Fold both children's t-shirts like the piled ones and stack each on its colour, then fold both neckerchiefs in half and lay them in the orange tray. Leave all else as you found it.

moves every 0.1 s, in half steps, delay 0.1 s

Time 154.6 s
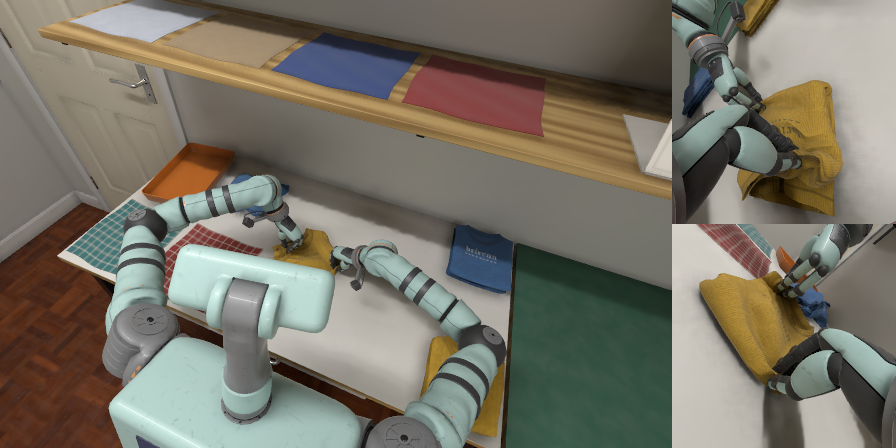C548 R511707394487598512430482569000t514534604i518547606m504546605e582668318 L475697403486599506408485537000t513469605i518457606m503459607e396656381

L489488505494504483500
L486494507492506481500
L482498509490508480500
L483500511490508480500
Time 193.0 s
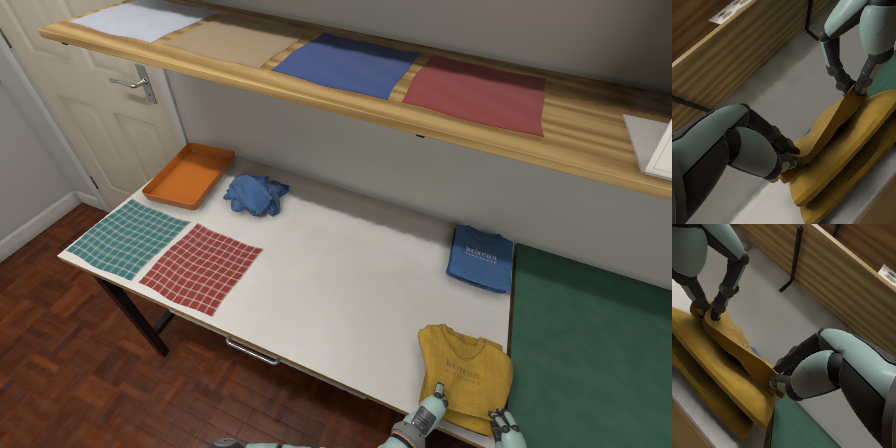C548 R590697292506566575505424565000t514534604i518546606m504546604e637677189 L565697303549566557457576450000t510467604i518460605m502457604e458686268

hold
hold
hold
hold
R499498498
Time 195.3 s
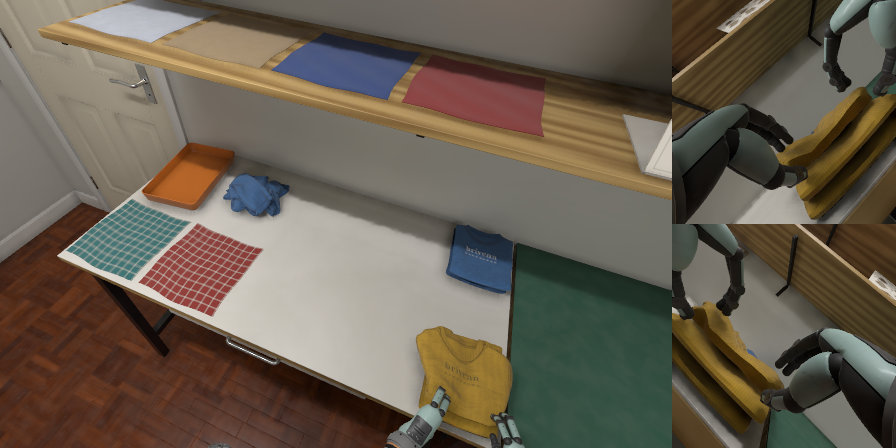C548 R590695287506565576505424564029t513518605i517560606m504560605e638676186 L562695299550564558458577451029t513482605i518440606m503440605e456686267

R496498476 L485498481
R497498481 L487496484
hold
hold
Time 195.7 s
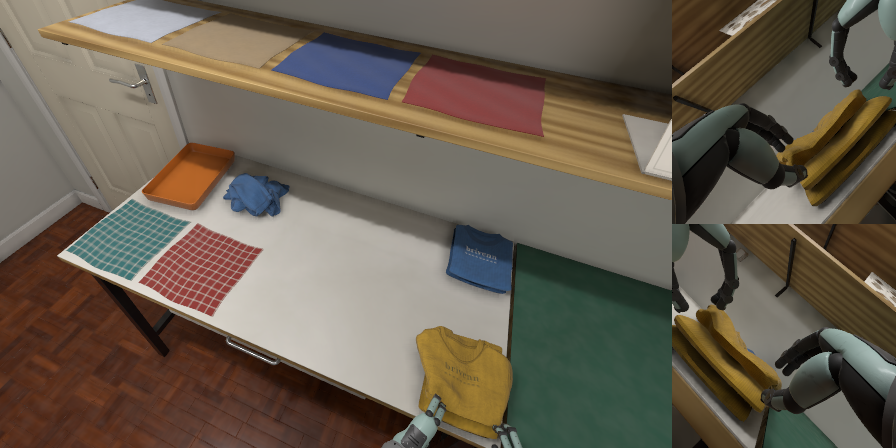C548 R589695283506565576505424564029t513519604i517560606m504560605e638675182 L559695295550564558458577451029t513482605i518440606m503440605e453686265

R499498498
hold
R499486498497500502500 L499488498497500502500
R501466497487500502500 L496468498489500509500
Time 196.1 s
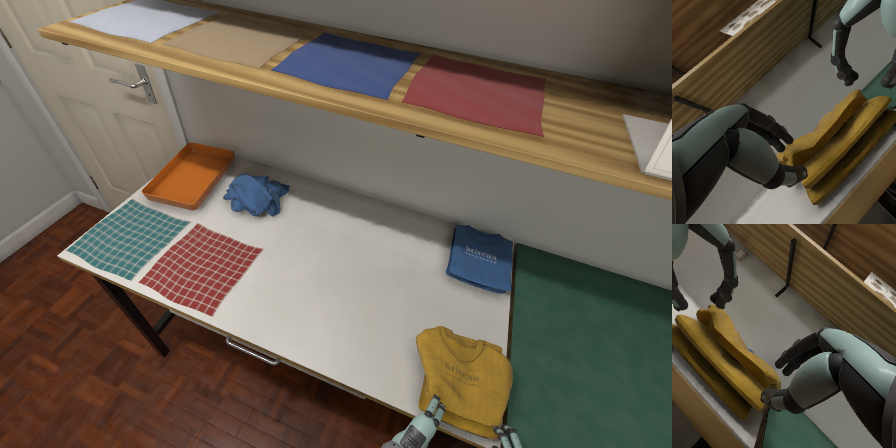C548 R589695283506565576505424564029t513519604i517560606m504560605e638675182 L559695295550564558458577451029t513482605i518440606m503440605e452686265

R501452497479500501500 L494452499484500513500
R498448497479500501500e520484527 L494448499483500514500e517500515
R498448497479500501500e517486534 L493448497483500514500e524502515
R495452496479500501500e481520508 L493448497484500515500e534506511
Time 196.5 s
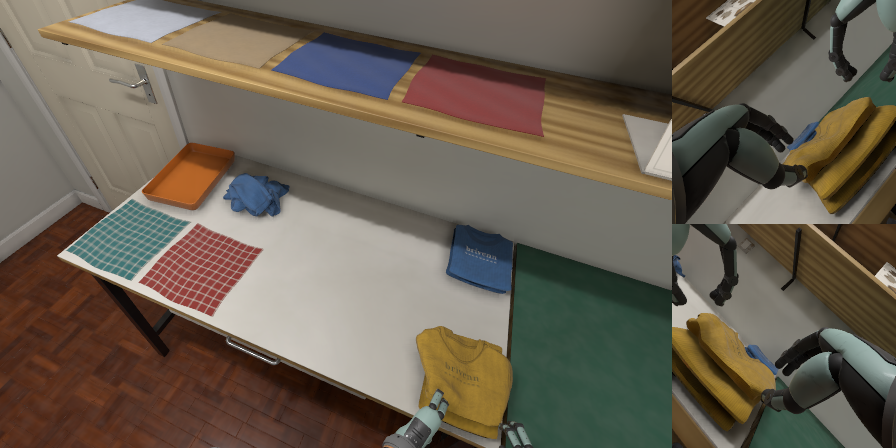C548 R589685282505575566506434575029t513519604i517560606m504560605e643671188 L558685295543576550451565442029t513482605i518440606m503440605e456686268

R498468497486500500500e438554471 L495458496487500513500e530506506
R499486496e450542471 L497478495
Re481514489 L498492497
hold
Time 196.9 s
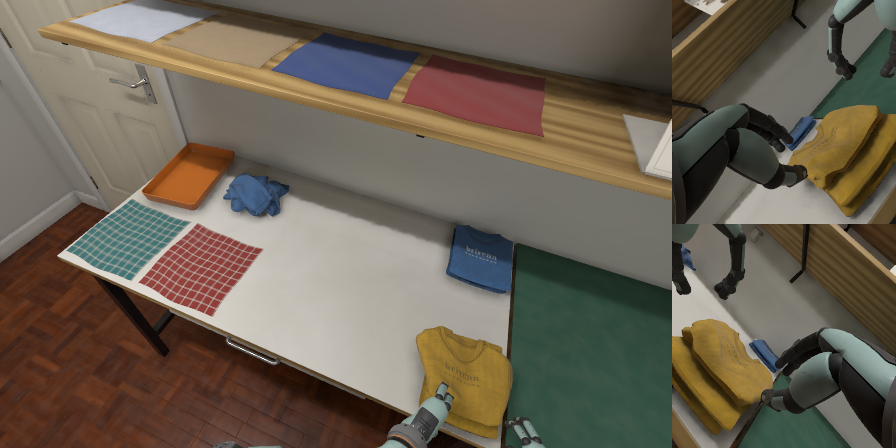C548 R589680281505581559506441581029t513519604i517560606m504560605e634679184 L557679294537582544446557438029t513482605i518440606m503440605e460687268

R500498500
hold
R500494500498500501500e491506501 L498496501498500501500
R505480516489502502500e433546508 L500484514492500505500
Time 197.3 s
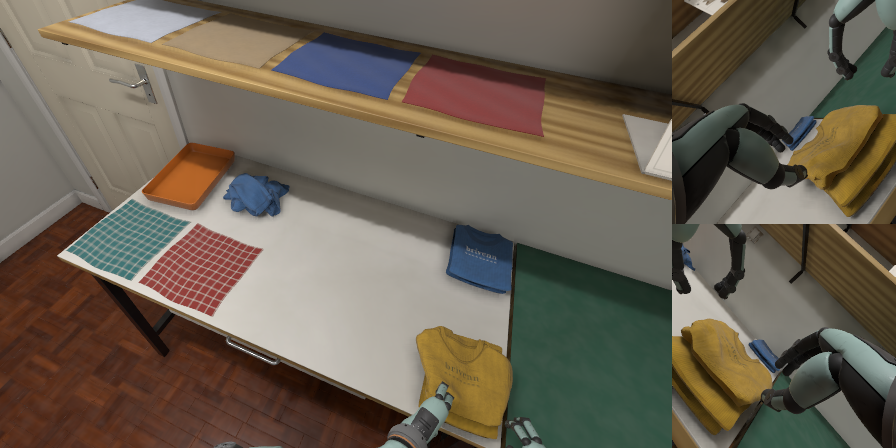C548 R589680281505581559506441581029t513519604i517560606m504560605e633680183 L557679295537582543446557438029t513482605i518440606m503440605e460687268

R515468531481504503500e410560542 L500470529486500512500
R519462536473506503500e445532581 L500462536482500516500
R520460537472506501500e475508605 L502462539480500518500
R520458537473504503500e483496609 L502462537479498516500
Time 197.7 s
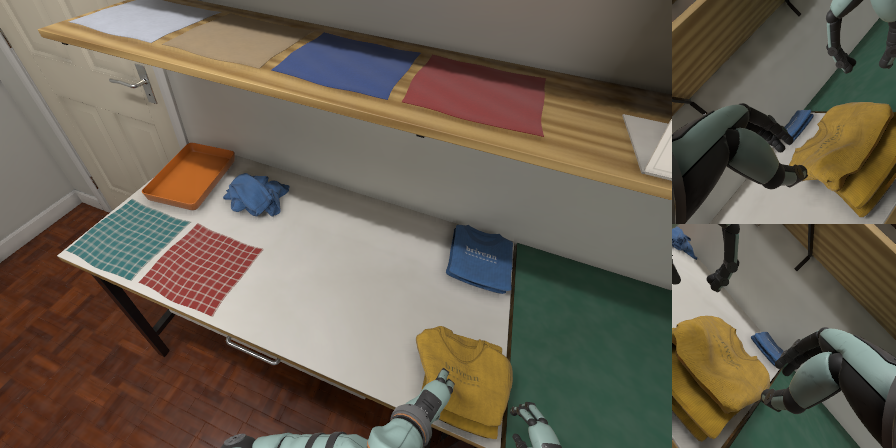C548 R592675287504588547510453588029t513519604i517560606m504560605e621687193 L557674300530589535442546433029t513482605i518440606m503440605e467686272

R517458534473504503500 L500464533482498516500
R516462528473504503500 L494466530482502516500
R514470522472504504500 L487472528482506516500
R512476518470506505500 L483476525483506518500e534474533
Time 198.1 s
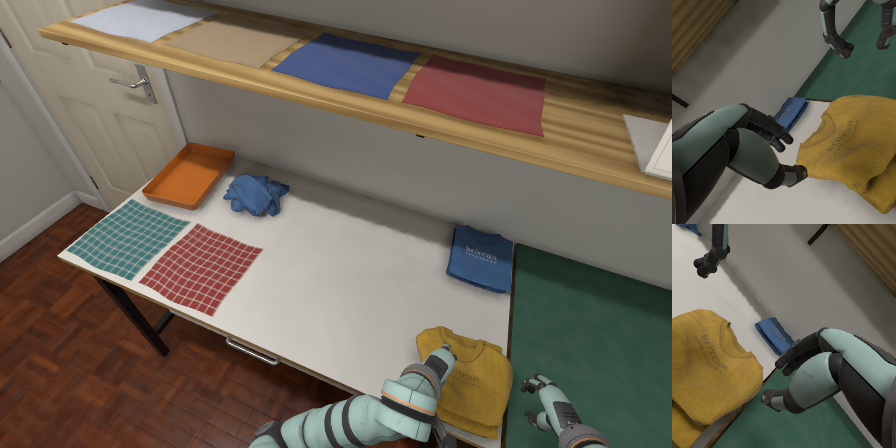C548 R597666295502597525514475596029t513519604i517560606m504560605e615684221 L556666309517597519437526427029t513482605i518440606m503440605e485684278

R512476518470506505500e486466574 L483478525483506518500e516462550
R515476519471504503500e514454565 L483478528483506518500e505456559
R516478521471504503500e540444558 L484476527482506516500e492446565
R516476521472504504500e570428545 L484476527482506516500e478436572
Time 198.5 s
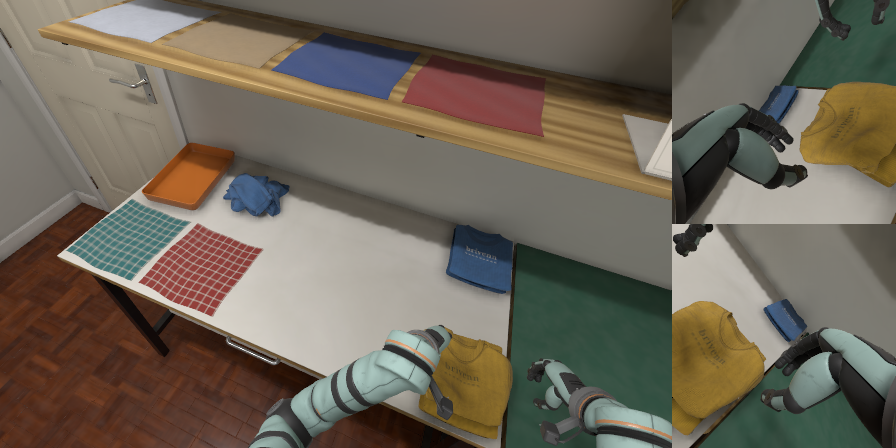C548 R600662298499600505517495598029t513519604i517560606m504560605e614678232 L552663314506600507431509428029t513482605i518440606m503440605e487677286

R515476519472504504500e587412534 L483476525483506518500e469428570
R515476516472504504500e578404528 L485476524483508518500e468422564
R514476515473504506500e559410524 L485478524482506516500e470426553
R508484509483502506500e529446515 L488484515487504509500e484454530
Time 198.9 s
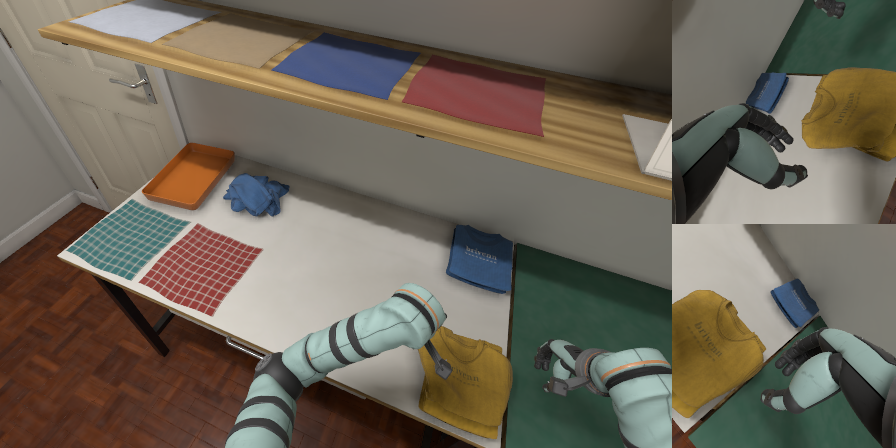C548 R603658303497598482520518596029t513519604i517560606m504560605e631659241 L548658320492599494428490432029t513482605i518440606m503440605e481661302

R503492501e506486506 Le495486508
L498496497500500500500
hold
hold
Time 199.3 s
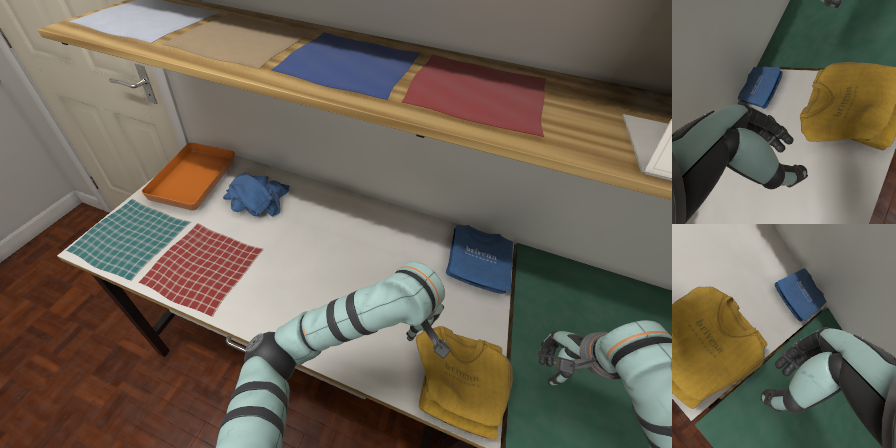C548 R605656304494597475521526594029t513519604i517560606m504560605e635651243 L547656322487598488427483434029t513482605i518440606m503440605e478654306

hold
B500501500
B501506500
B503514500
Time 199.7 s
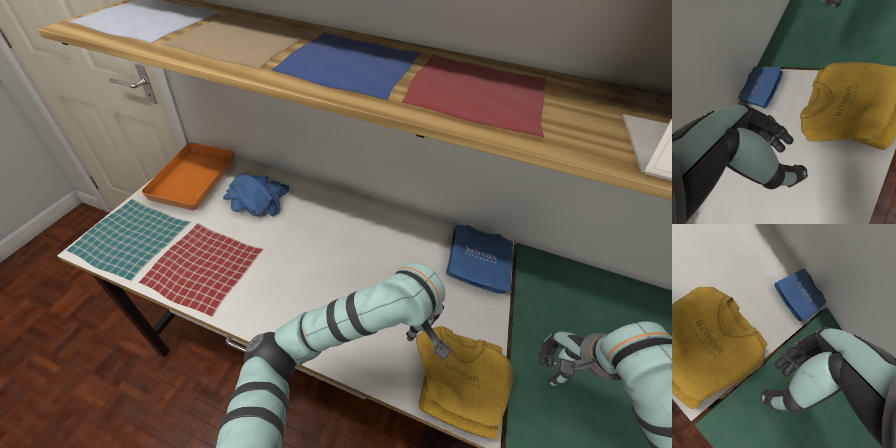C548 R604656304493597475521526594029t513519604i517560606m504560605e634652243 L547656322487598488427483433029t513482605i518440606m503440605e477655306

B505521500
B507528500
B508536500
B509542500
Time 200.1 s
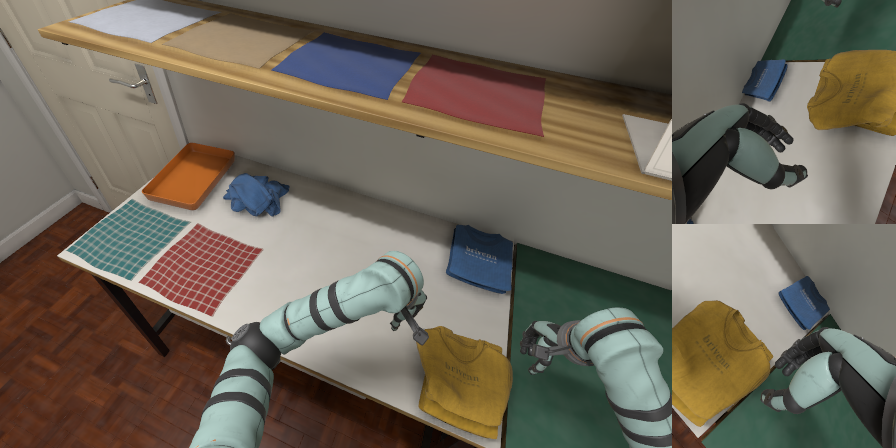C548 R594656312493597475521526594029t513519604i517560606m504560605e624652251 L536656330487598488427483433029t513482605i518440606m503440605e466655314

B511547500
B512552501
B513557501
B514561500
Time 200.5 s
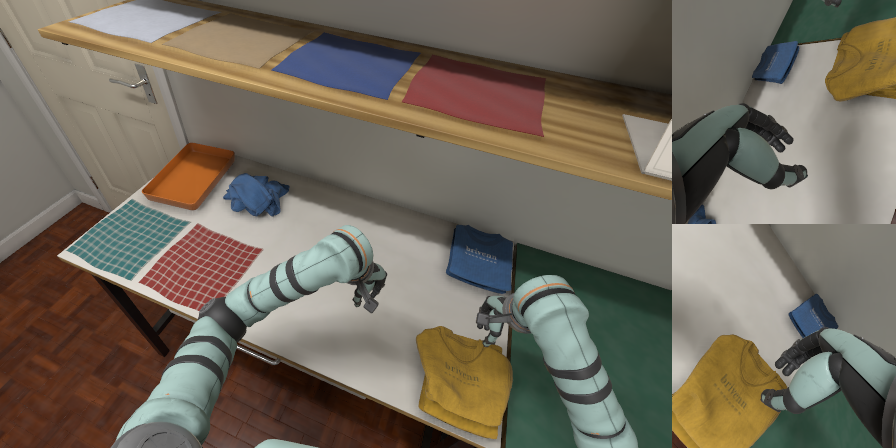C548 R574656325493597475521526594029t513519604i517560606m504560605e604652264 L517656344487598488428483433029t513482605i518440606m503440605e447655327

B514564500
B515565501
B515567501
B515568500
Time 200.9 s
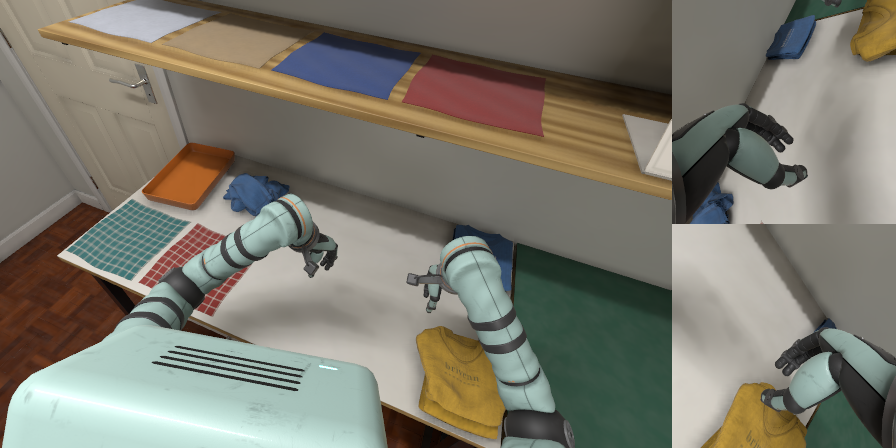C548 R553656341494597475520526594029t513519604i517560606m504560605e586652277 L495656359488599488428483433029t513482605i518440606m503440605e429655340

B515567500
B515566500
B515564500
B514562501
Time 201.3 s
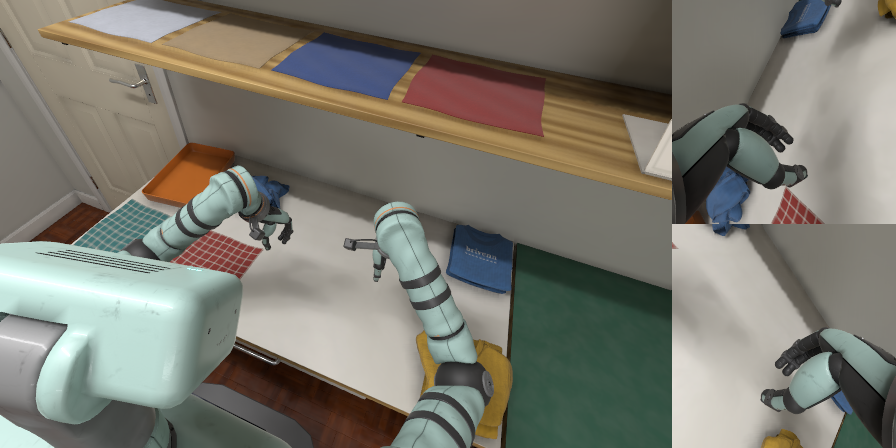C548 R527656358494597475520526594029t513519604i517560606m504560605e561652295 L469656377488599488428483433029t513482605i518440606m503440605e404655358

B513558501
B512553500
B511548500
B510543500
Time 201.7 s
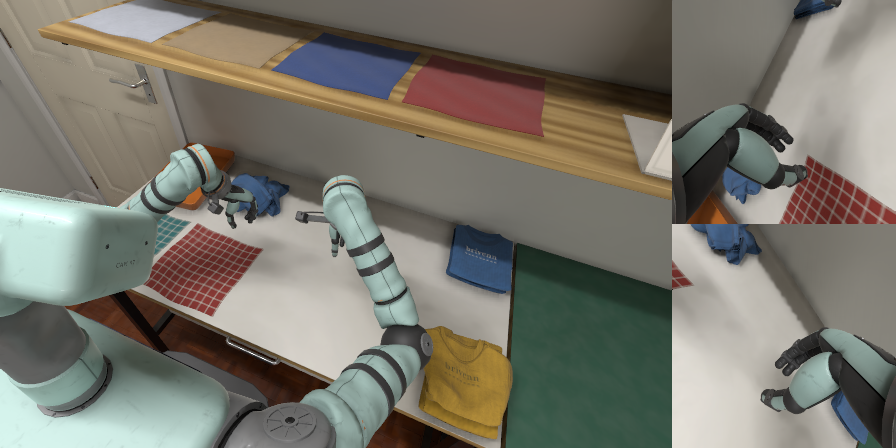C548 R506656374494597475520526594029t513519604i517560606m504560605e539652311 L448656392488599488428483433029t513482605i518440606m503440605e382655373

B508537500
B507530500
B505523500
B503515500
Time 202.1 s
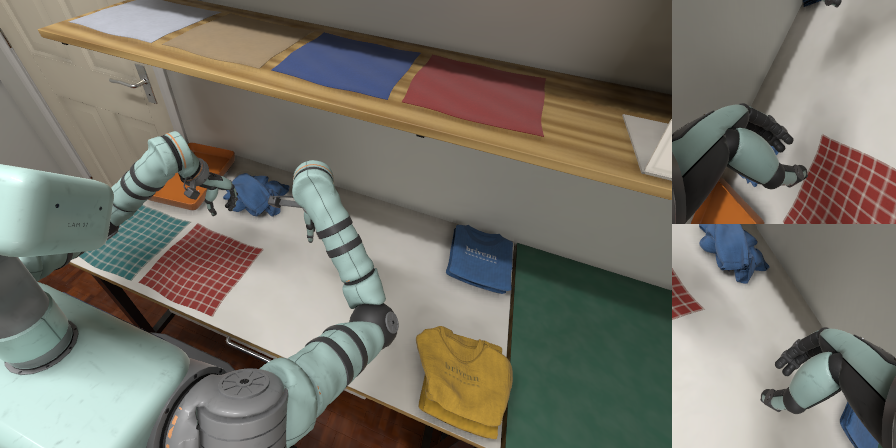C548 R493656383494597475520526594029t513519604i517560606m504560605e525652321 L435656401488599488428483433029t513482605i518440606m503440605e367654384

B502508500
hold
hold
hold
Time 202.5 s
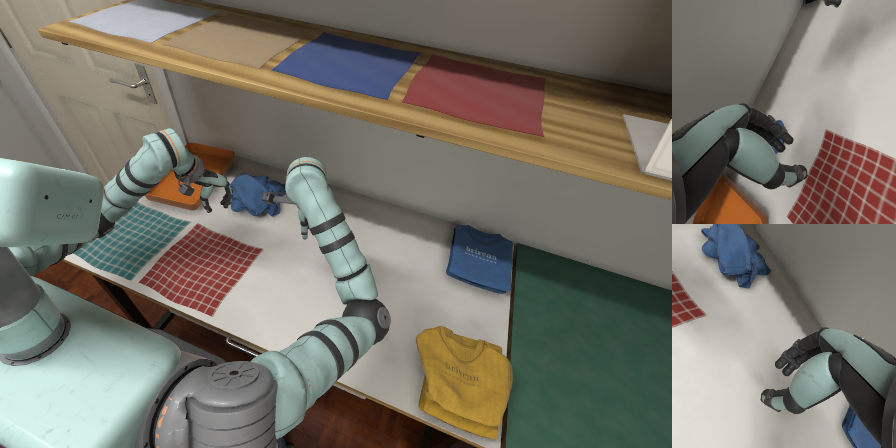C548 R490656384494597475520526594029t513519604i517560606m504560605e521652323 L433656403488599488428483433029t513482605i518440606m503440605e364654386

hold
hold
R487502520504496499500t500497500i500503500m500503500e478510514 L481502526502496499500t500502500i500498500m500498500e484502498
R477508541507492500500t500492500i500507500m500508500e463514524 L468508554503492498500t500508500i500493500m500492500e477510494
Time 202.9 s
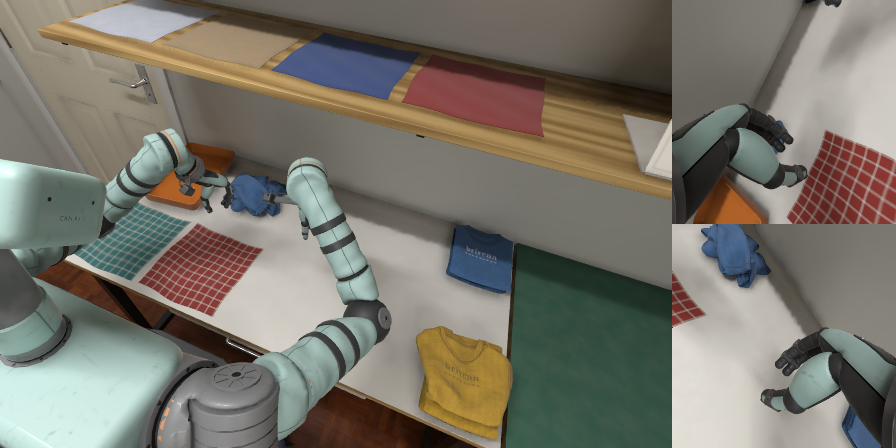C548 R490656385494597475520525595029t513518604i517560606m504560605e521652323 L432656403488599488428483433029t513482605i518440606m503440605e364655386

R472510549509490499500t500493500i500507500m500507500e464508526 L464510562504492495500e484520487
R473510551509490499500e469502522 L464510562507492496500t500505500e493524486
R473508551509490499500e465504523 L466508561507492496500e498522487
R474508548511490498500 L466508561505492497500e500518488
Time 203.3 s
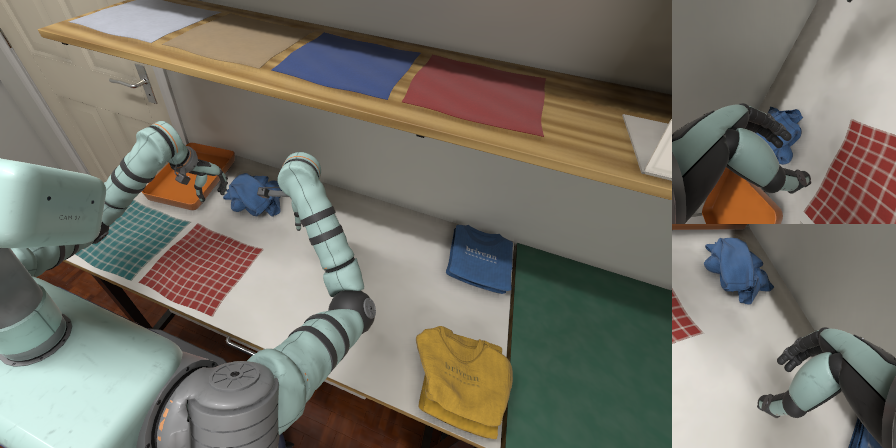C548 R485659397496598480513520597043t513512604i518567606m504567605e515653328 L425659418491599490432487428043t513488605i518433606m503432605e359658384

R474508548511490498500 L466510561505492497500
R474508548510490501500 L466510561505492497500
R474510548510490501500 L466508561508492497500
R475510550512490500500 L467508562508490497500
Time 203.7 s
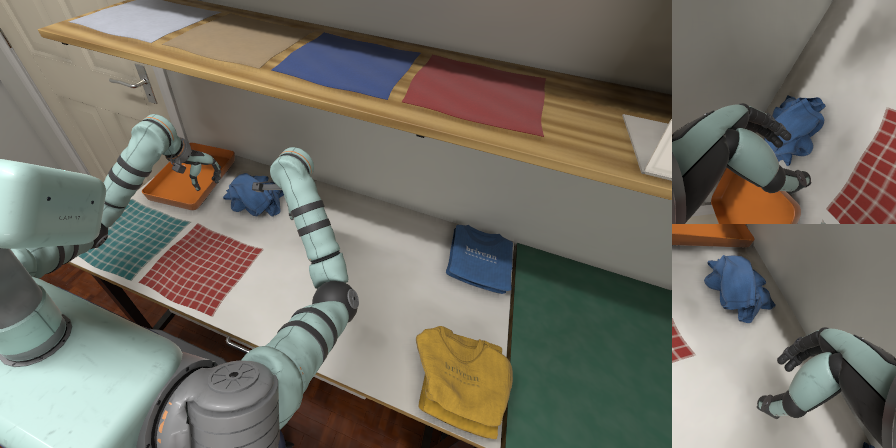C548 R479662409498599486506514599044t513511604i518568606m504568605e506653333 L417662432495600493436491424043t513489605i518433606m503432605e358660382

R475510550511490498500 L468508561505490497500
R477508549511490498500 L466508561505492497500
R476508547510490501500 L466508561507492496500
R474508548510490501500 L467508560507492496500
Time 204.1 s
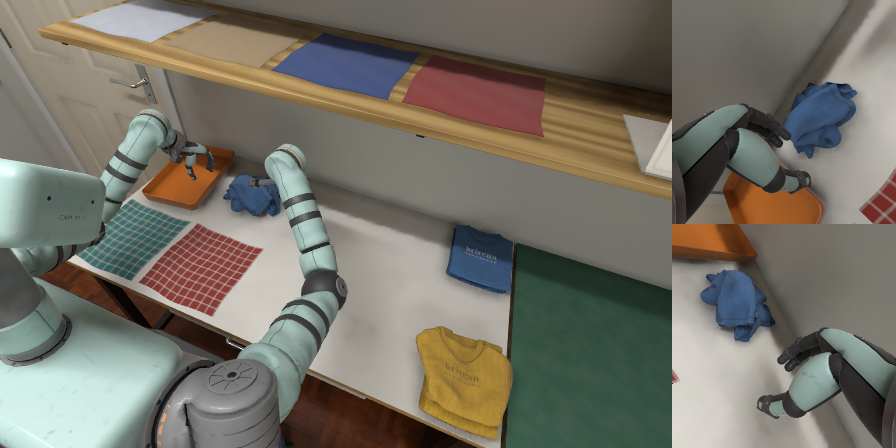C548 R474665420500600493498507600044t513511604i518568606m504568605e501651338 L409665447498600496441495419043t513489605i518433606m503432605e357659383

R475510550512490500500e484470520 L467506560508492497500
R477508546512490500500e489468519 L470506556506492498500
R488502525 L483502533503494498500
R496498505503498501500 L497496509
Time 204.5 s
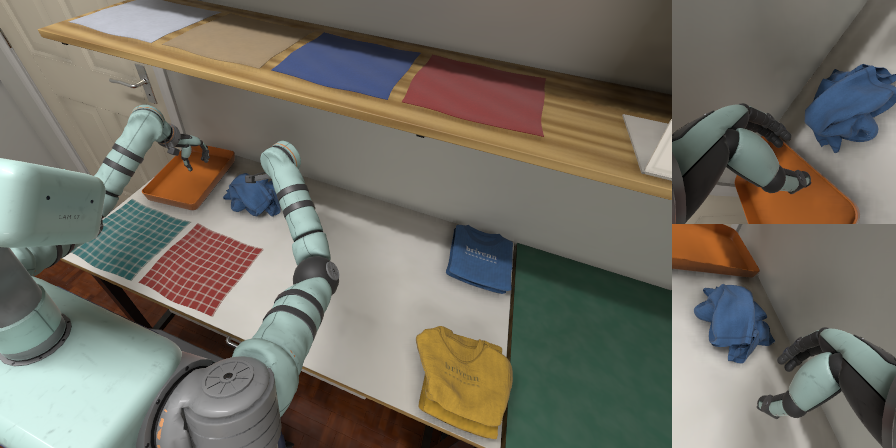C548 R469667431500600499491501600044t513511604i518568606m504568605e497645342 L402668460500600499446499416043t513489605i518433606m503432605e356656384

hold
hold
hold
hold
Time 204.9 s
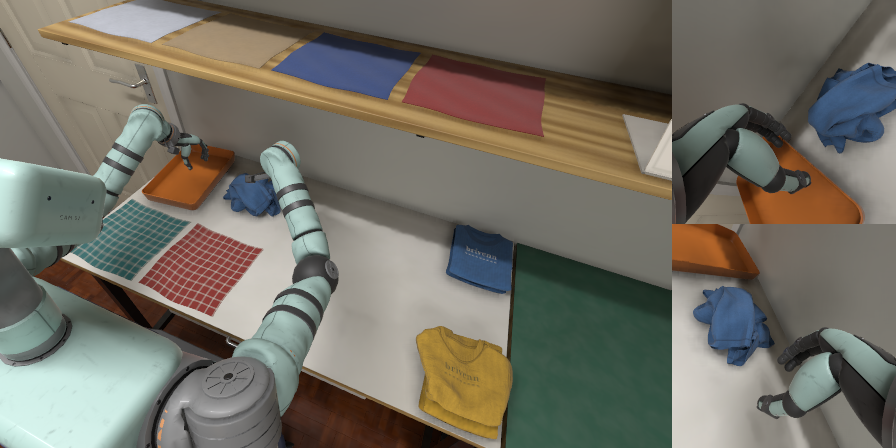C548 R469667432500600500490500600044t513511604i518568606m504568605e496645342 L402667461500600500446500416043t513489605i518433606m503432605e356656385

L502496496
R502498496 L504496495
hold
hold
hold
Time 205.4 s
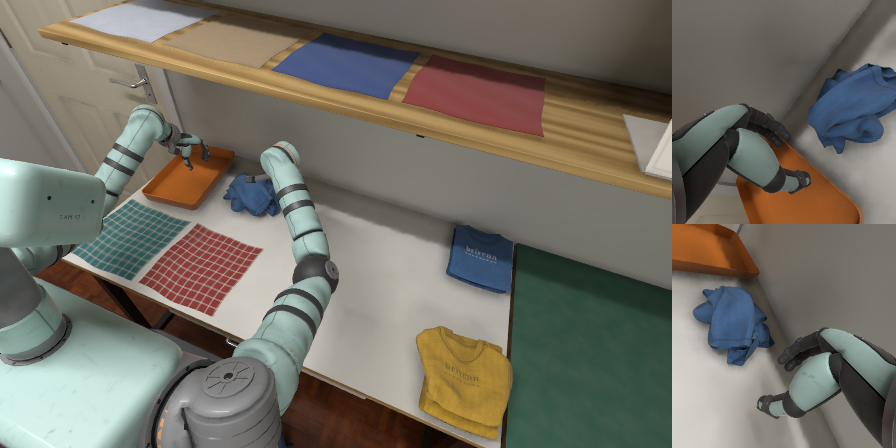C548 R469668431500600500490500600044t513511604i518568606m504568605e496645342 L402668460500600500446500416043t513489605i518433606m503432605e356656385

R518494476503500501500 L526502492502504499500t500496500i500503500m500503500
R537492454504498499500 L549508487503506498500t500494500i500506500m500505500
R544492447506498501500 L558508483505506497500t500494500
R543492445504498502500 L558508483505508497500t500495500i500505499m500505500
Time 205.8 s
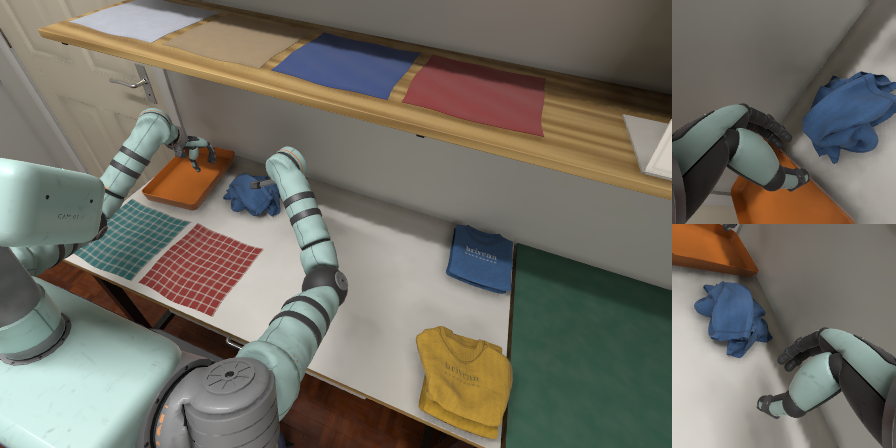C548 R474667426500600502490498599044t513511604i518568606m504568605e501649338 L409669459502600501444502417036t513485605i518437606m503436605e359657384

R542492447503498501500 L555510486503508498500t500496499i500504499m500501500
R540492448503498501500 L555510486503508498500t501485496i499512497m500505499
R541492449503498501500 L553510487505506497500t500497500i500502500m500501500
R541494449503498501500 L553510487505506497500t501489498i500506499m500505499
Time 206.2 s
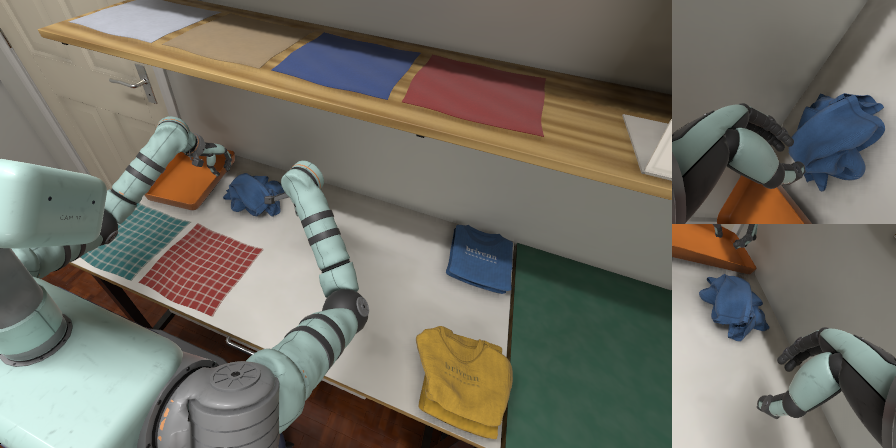C548 R483666415500600506488494599044t513511604i518568606m504568605e512655329 L422672456503600504439505421019t514475603i518446604m503440605e364659384

R541494449503498501500 L555508486503508498500t499507502i500494502m500500501
R542492447504498499500 L555510486503508498500t499507501i500495501
R540494445506496501500 L553514487504506495500
R539496446504494502500 L549520487502506496500i500498500
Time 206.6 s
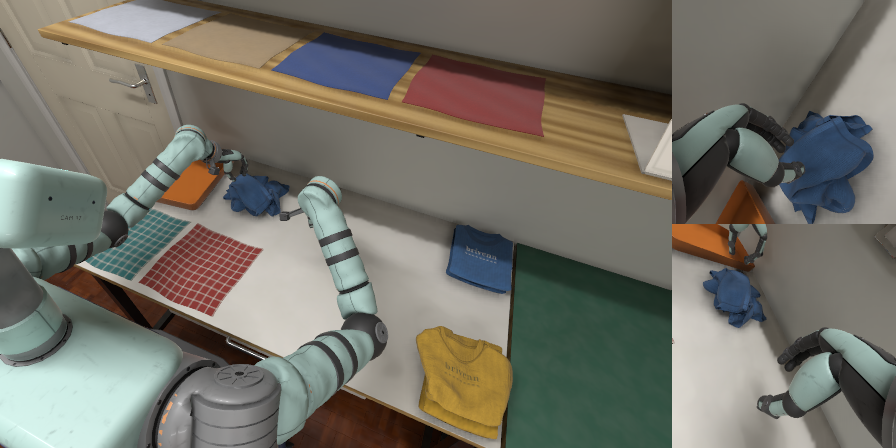C548 R492665404499600510487490599044t513511604i518568606m504568605e520659319 L435675454506600507435509424025t513479604i518442605m503441605e370660383

R537496447504494502500 L547522488503508498500
R537498447506494501500 L547522488503508498500
R539498446504494499500 L547520488502506496500
R538498444503496501500 L547520488502506496500
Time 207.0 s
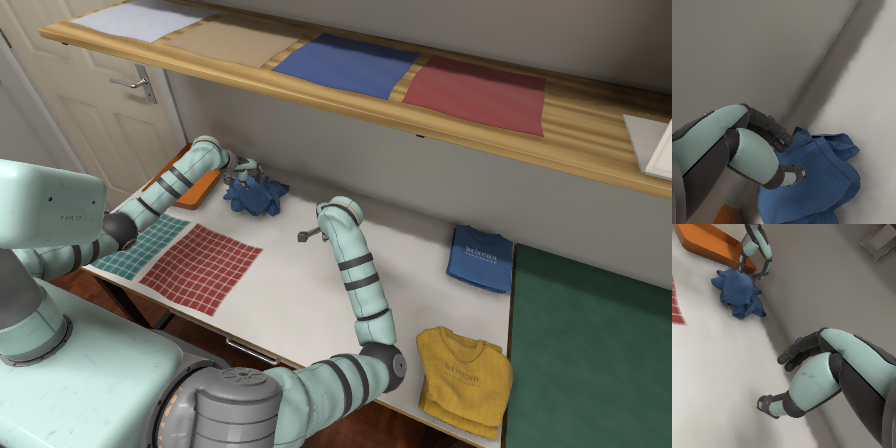C548 R501665392498599514482486597044t513511604i518568606m504568605e528662306 L446681452508599508431511428027t512481604i518441605m503440606e376660381

R536498445504496502500e517512441 L547522488503506498500
R535496448506494501500e512512445 L543522489503506498500
R526498459 L526520492
R517498472503498501500 L508522497
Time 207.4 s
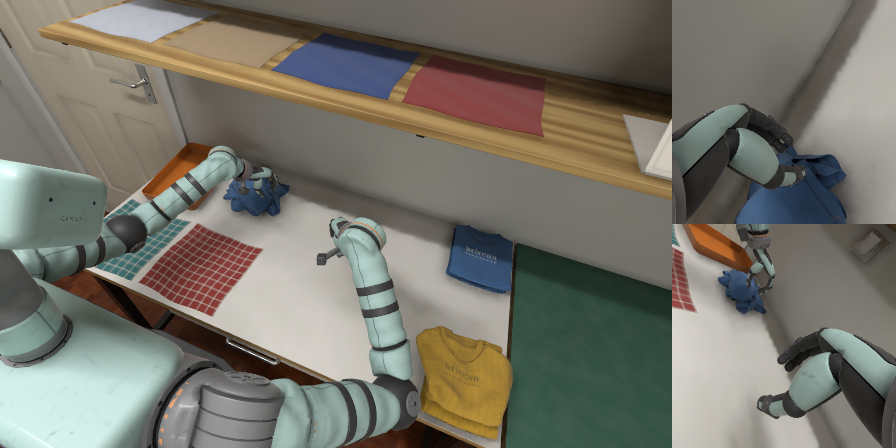C548 R509665381496598517479482596044t513511604i518568606m504568605e533664292 L456686450510599509428514432027t512481604i518441605m503440606e383660380

R512496478503500501500 L501524497
R512498478 L499524498
R512496475503500501500 L499522498
R512496478 L501520497
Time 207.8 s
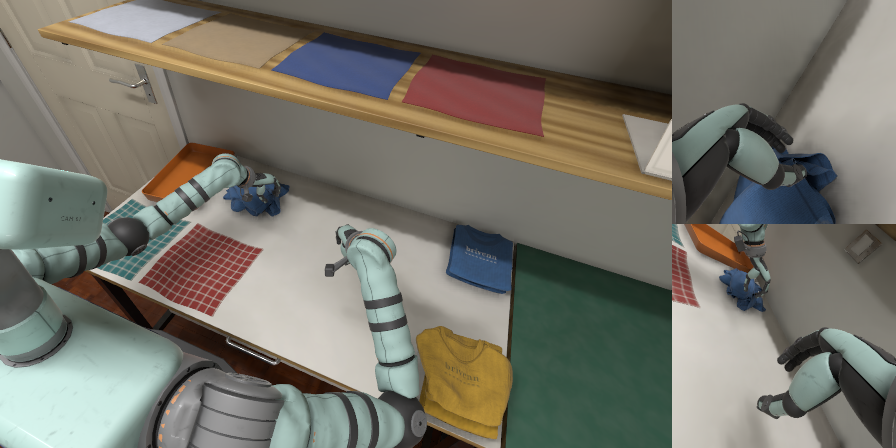C548 R513665375496598519479481596044t513511604i518568606m504568605e534664285 L457692450510599510428514432027t512481604i518441605m503440606e384661379

R507498486 L501510497
hold
hold
hold
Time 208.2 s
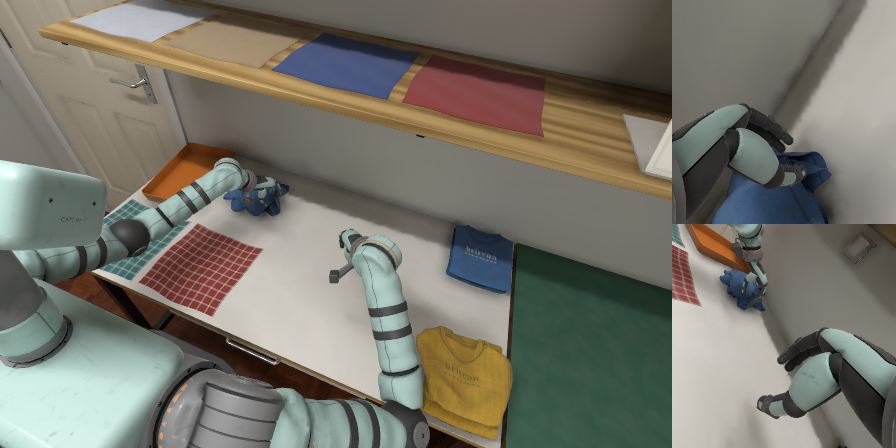C548 R514665373496598520479480596044t513511604i518568606m504568605e534664281 L457695450510599510428514432027t512481604i518441605m503440606e384662379

L496496498
hold
R496496501
hold
hold
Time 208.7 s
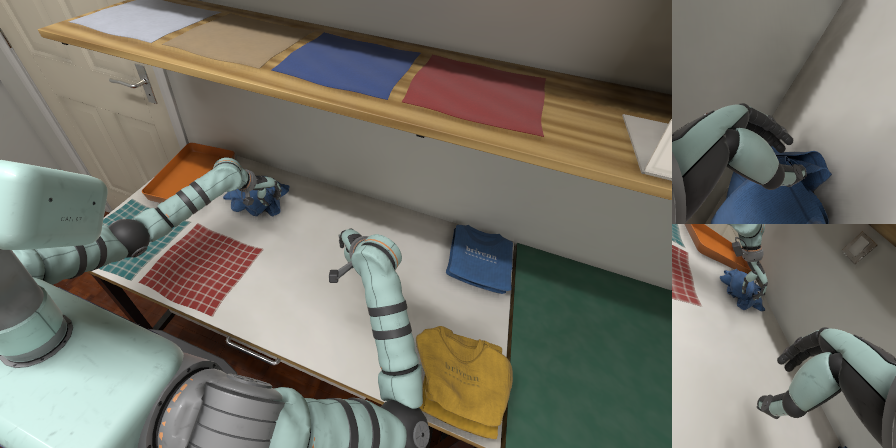C548 R514665373496598520479480596044t513511604i518568606m504568605e534664282 L457695450510599510428514432027t512481604i518441605m503440606e384662379

hold
L505504492497500502500
L511510488496500505500
L514512488494500506500
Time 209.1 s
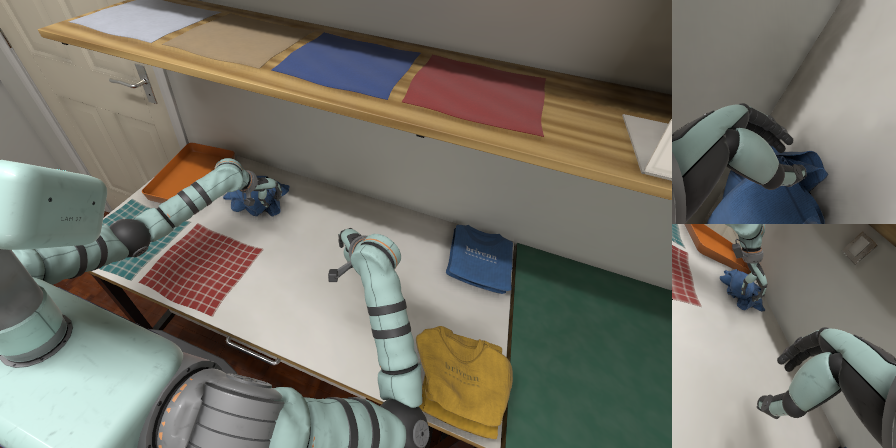C548 R514665373496598520479480596044t513511604i518568606m504568605e534664282 L459696449508599508428511431027t512481604i518441605m503440606e386661378

L513514487494502506500
L506518491
L499522498498500501500
L494526499
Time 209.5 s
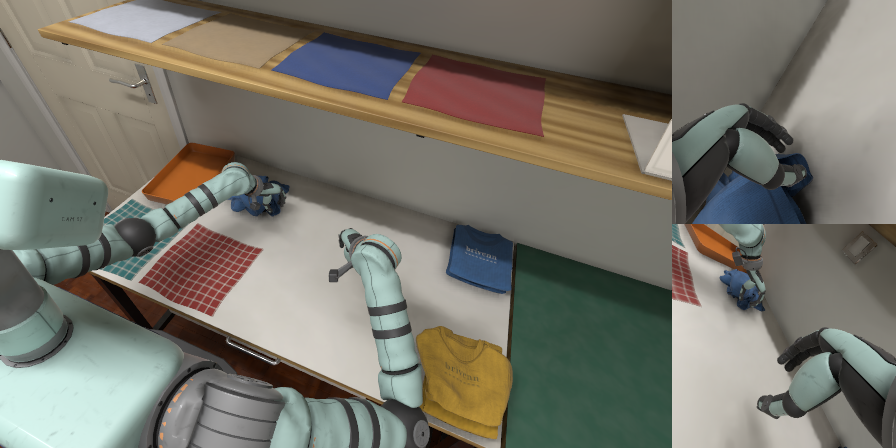C548 R514665373496598520479480596044t513511604i518568606m504568605e534664282 L461701447505600505427507432027t512481604i518441605m503440606e388660378

L494524499
L494514502
L492506505
L490502507
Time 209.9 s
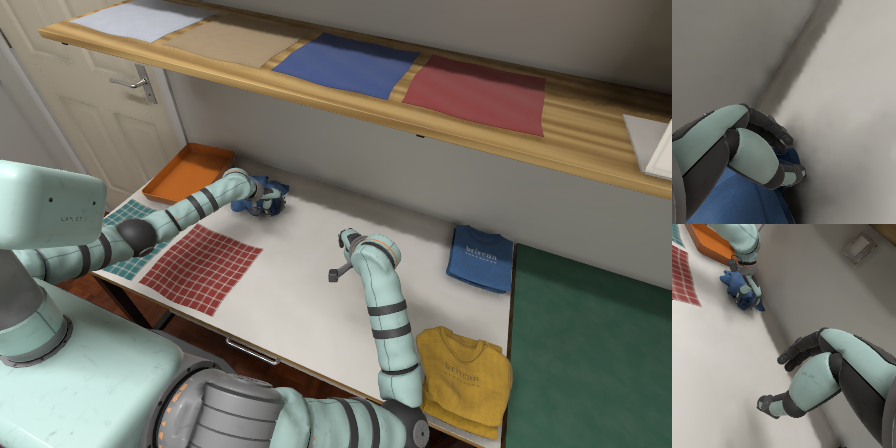C548 R514665373496598520479480596044t513511604i518568606m504568605e534664282 L460706448505600504427507431027t512481604i518441605m503440606e389660378

L490502507
L489502505
L491502504
L494504502
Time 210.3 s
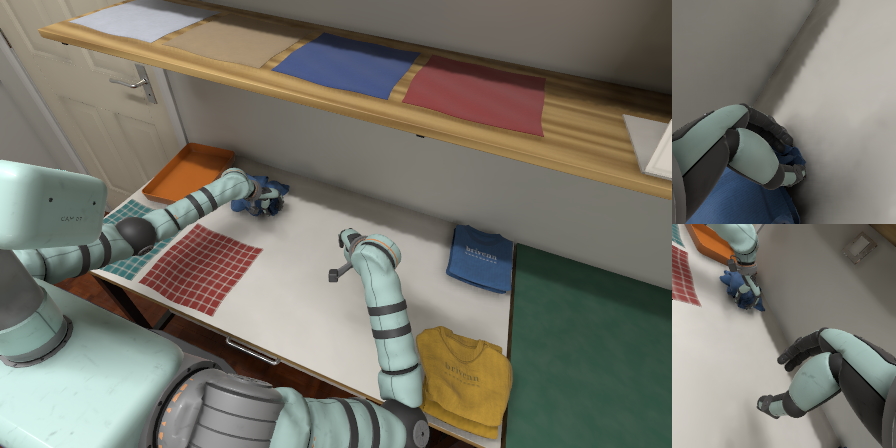C548 R514665373496598520479480596044t513511604i518568606m504568605e534664282 L458707450505600504427507431027t512481604i518441605m503440606e389660378

L496504501
L496504498
L498504497
hold
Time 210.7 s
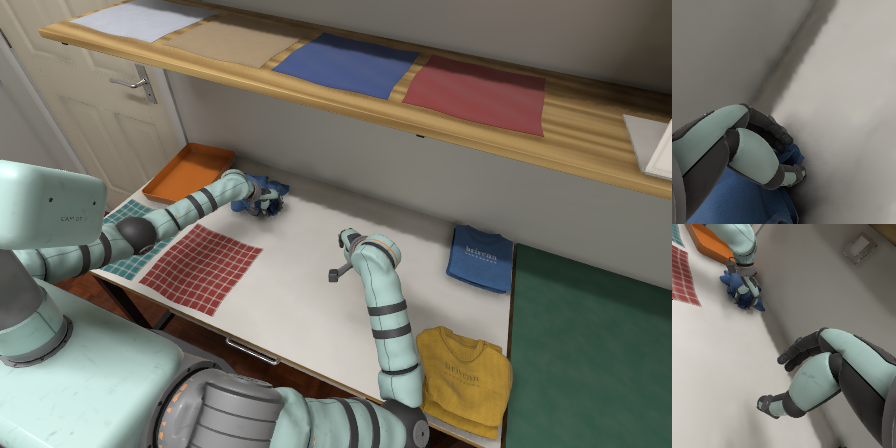C548 R514665373496598520479480596044t513511604i518568606m504568605e534664282 L458708450505600505428507431027t512481604i518441605m503440606e389659378

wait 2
Lt501498501i500503500m500503500
Lt501495500i500505500m500506500
Li500505500
Lt500494500i500505500m500506500
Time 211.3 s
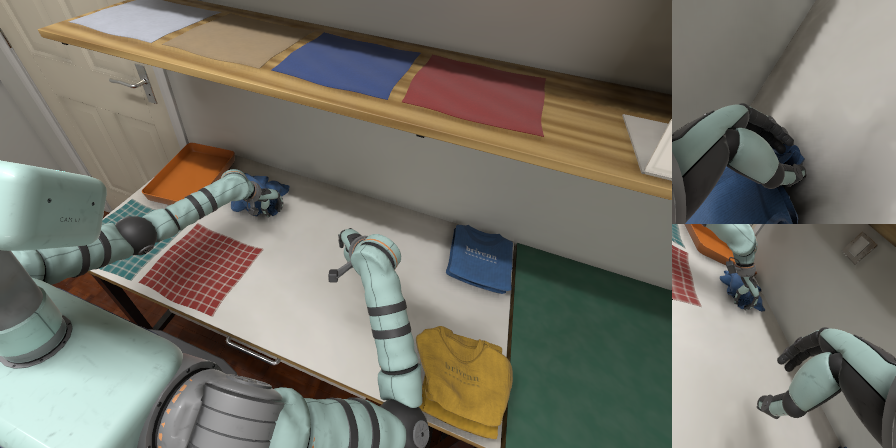C548 R514665373496598520479480596044t513511604i518568606m504568605e534664282 L458708450505600504427507431024t512480605i518443605m503443606e389659378

Li500505500m500506500
Lt500495500i500506500m500506500
Lt500494500i500506500m500506500
Lt500494500i500506500m500506500
